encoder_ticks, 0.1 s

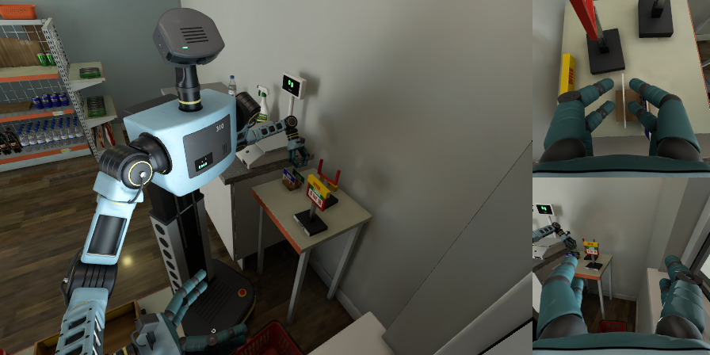R joints 5 38 31 94 122 -97 23, 430 -334 394, 29 95 -7, 96 -29 5, 112, tips 19 -66 131, 19 66 131, -19 66 131, -19 -66 131. L joints -32 16 71 99 75 -96 4, 202 544 134, 55 -29 -78, -51 -86 -4, 19, tips 19 18 131, 19 -18 131, -19 -18 131, -19 18 131. Torso joints 810. Base. Camera 606 -491 865, -40 69 -60, 84 54 5
2102,2484,2401,3122,3439,940,2315,112,19,-66,131,19,66,131,-19,66,131,-19,-66,131,1681,2230,2852,3177,2899,954,2098,19,19,18,131,19,-18,131,-19,-18,131,-19,18,131,810,0,0,2048

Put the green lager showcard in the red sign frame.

2102,2484,2401,3122,3439,940,2314,112,19,-66,131,19,66,131,-19,66,131,-19,-66,131,1695,2220,2843,3148,2899,966,2107,20,19,18,131,19,-18,131,-19,-18,131,-19,18,131,810,0,0,2048
